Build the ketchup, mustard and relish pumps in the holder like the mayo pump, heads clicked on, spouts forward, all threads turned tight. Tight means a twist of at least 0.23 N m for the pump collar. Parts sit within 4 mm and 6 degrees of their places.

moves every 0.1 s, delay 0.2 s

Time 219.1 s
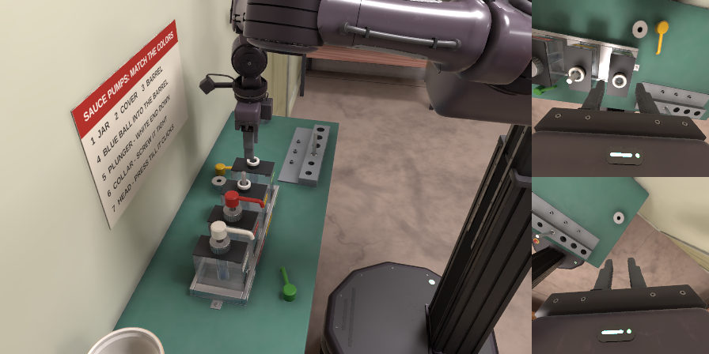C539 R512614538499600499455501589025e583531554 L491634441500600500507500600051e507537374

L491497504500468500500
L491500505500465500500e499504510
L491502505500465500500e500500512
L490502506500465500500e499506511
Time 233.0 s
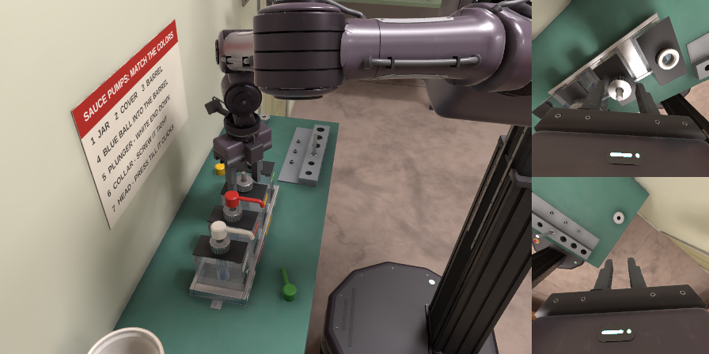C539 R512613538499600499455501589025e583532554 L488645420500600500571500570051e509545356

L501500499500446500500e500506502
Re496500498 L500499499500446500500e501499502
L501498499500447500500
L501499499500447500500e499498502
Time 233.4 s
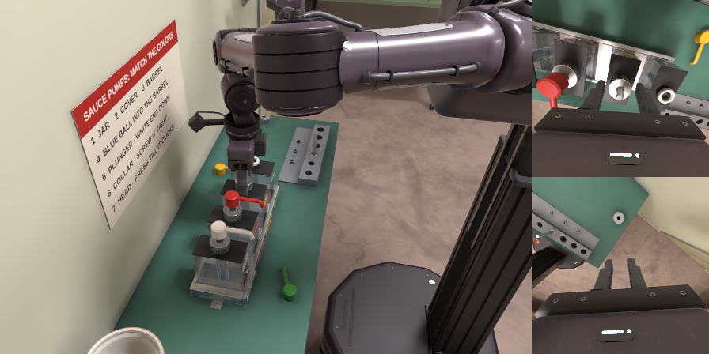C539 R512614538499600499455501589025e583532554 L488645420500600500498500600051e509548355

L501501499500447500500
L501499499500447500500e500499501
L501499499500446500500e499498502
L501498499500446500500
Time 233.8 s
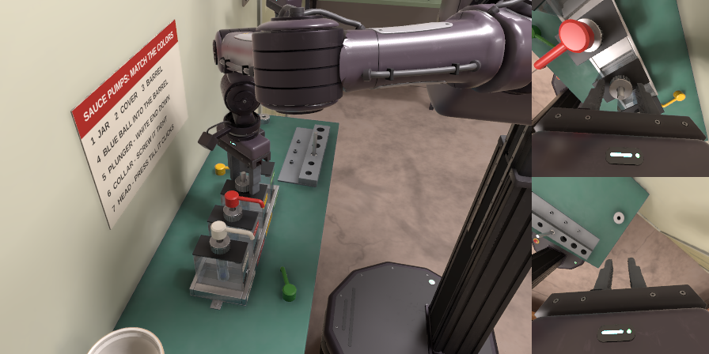C539 R512614538499600499455501589025e583532554 L488645420500600500419500559051e509548354

Re496496498 L501499499500447500500e499499502
L501501498500447500500e499498502
Re496502498 L500498500500447501500e499498502
L501499499500446500500e500499501
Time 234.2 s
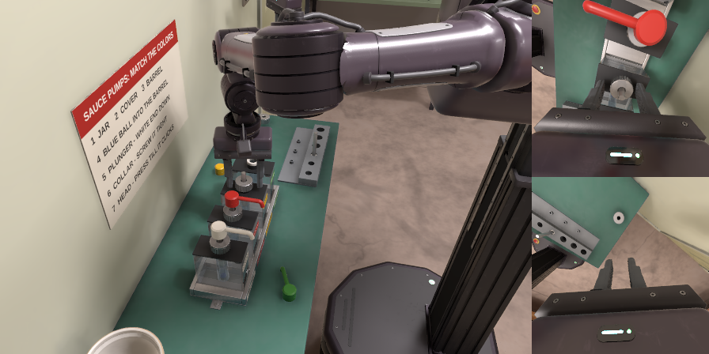C539 R512614538499600499455501589025e583530554 L489645420500600500400500492051e509548354

L502499499500446500500
L501498499500448500500
L501500499501456500500e500509500
L500500499501466500500
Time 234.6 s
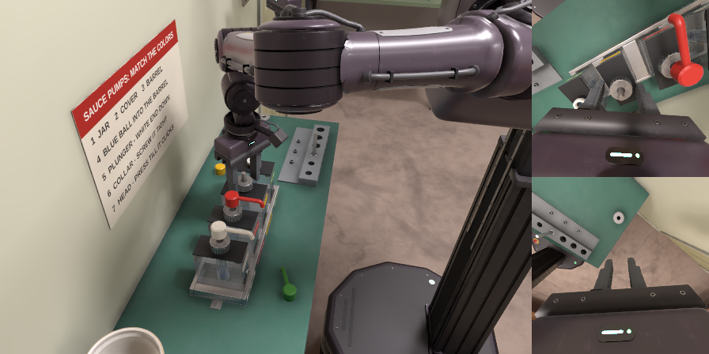C539 R512614538499600499455501589025e583532554 L488644420500600500438499422051e509548354

L501500499500481500500
L501500499500494500500
hold
L501499499
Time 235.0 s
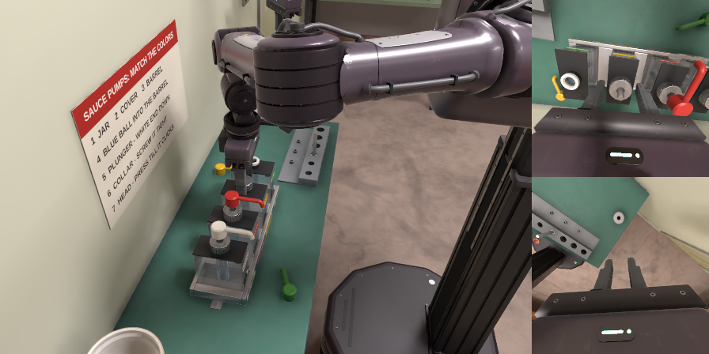C539 R512614538499600499455501589025e583531554 L488644420500600500485500401051e509551354

L501499499500500500480
hold
hold
hold
hold
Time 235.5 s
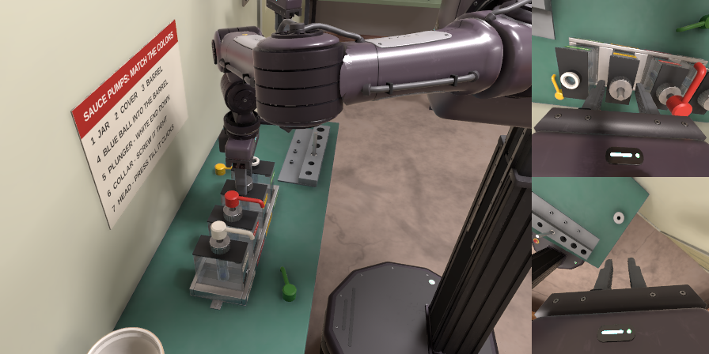C539 R512614538499600499455501589025e583531554 L488644420500600500485500401043e509551354

hold
L501500499500502500494
L501500499500514500500
L501500499500527500500
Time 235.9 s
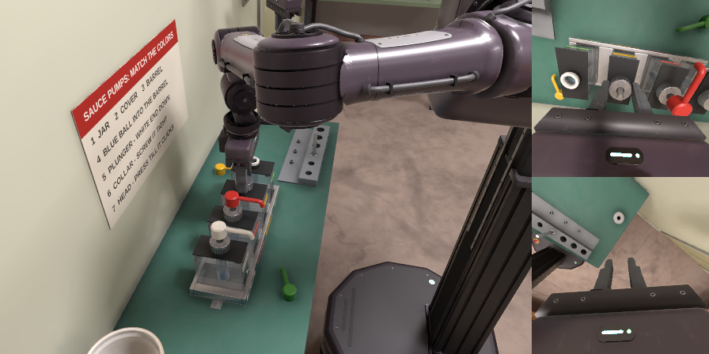C539 R512614538499600499455501589025e583531554 L488644420500600500483500401036e509551354

L501500499500539500500e499491503
L501500499500548500500
L501500499500552500500
L501500499500553500500e499489504
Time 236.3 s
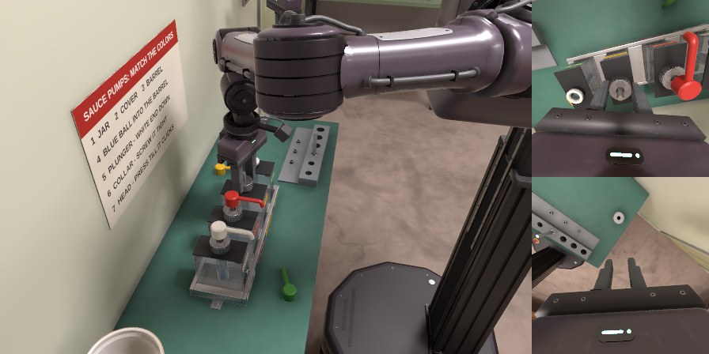C539 R512614538499600499455501589025e583531554 L488644420500600500441500419036e509549354

L501500499500553501500
L501500499500553501500
L501500500500553500500e499490508
L501500500500553500500
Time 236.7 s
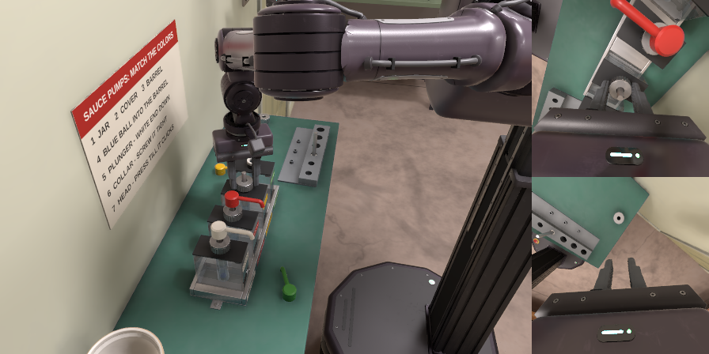C539 R512614538499600499455501589025e583531554 L488644420500600500401500486036e509544355

L501500499500552500500
L501500499500552500500e500488507
L501500499501553500500
L501500499501553500500
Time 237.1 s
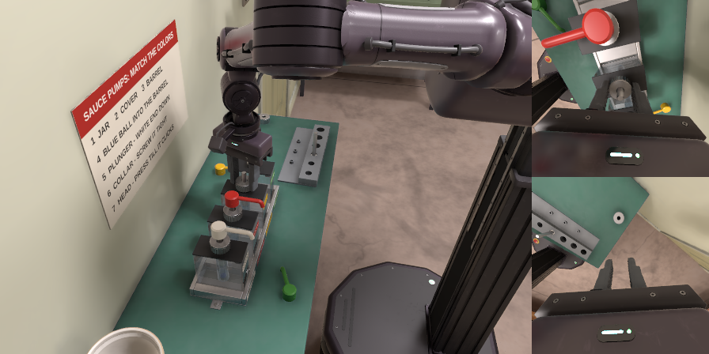C539 R512614538499600499455501589025e583531554 L488644420500600500421500561036e509540358

L501500500500553501500
L501500500500553501500e500495505
L501500499500552500500
L501500499500553500500e499503502
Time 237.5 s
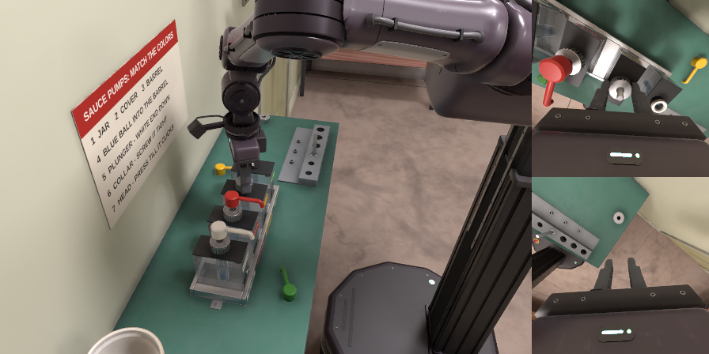C539 R512614538499600499455501589025e583531554 L488644420500600500490500599036e509534360

L501500499500553500500
L501500499500552500500e499503501
L501500499500552500500
L501500499500553500500e499503502
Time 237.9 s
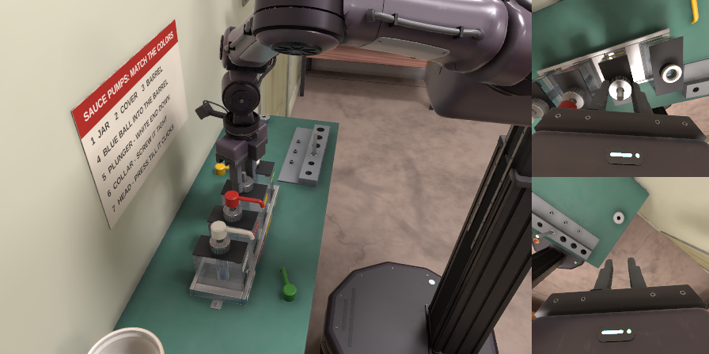C539 R512614538499600499455501589025e583531554 L488644420500600500564500577036e509533361

L501500499500553500500
L501500499500553500500e499503502
L501500499500553500500
L501500499500552500500e499503502
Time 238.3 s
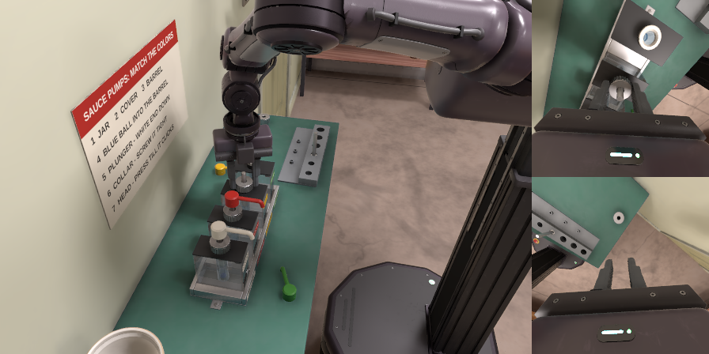C539 R512614538499600499455501589025e583531554 L488644420500600500600500507036e509533361

L501500500500552500500
L501500499500552500500
L501500499500544500500
L501500499500533500500
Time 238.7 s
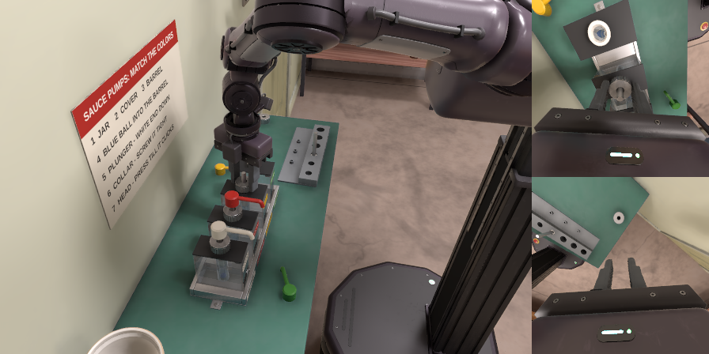C539 R512613538499600499455501589025e583531554 L488645420500600500568500426036e509532362

L501500500500519500500
hold
hold
hold
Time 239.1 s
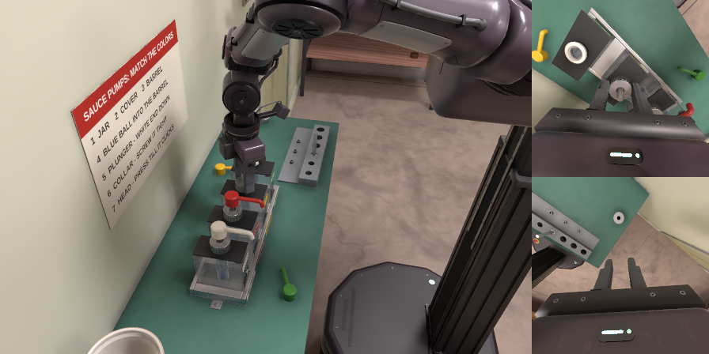C539 R512614538499600499455501589025e583531554 L488645420500600500541500409036e510530364

L501500499501500500515
hold
hold
hold
hold
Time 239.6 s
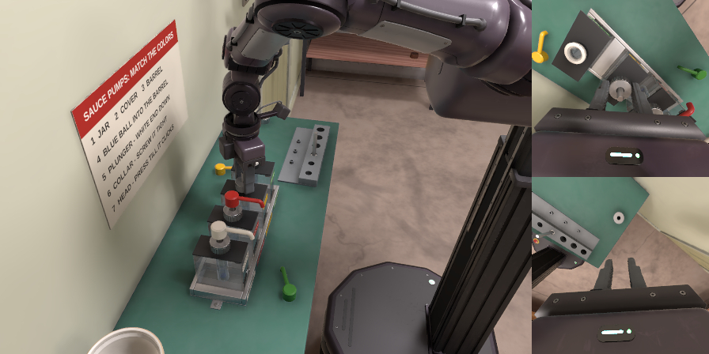C539 R512614538499600499455501589025e583531554 L488645420500600500541500409040e510530364

hold
L500500499500493500500
L500500499500480500500
L501499499500467500500
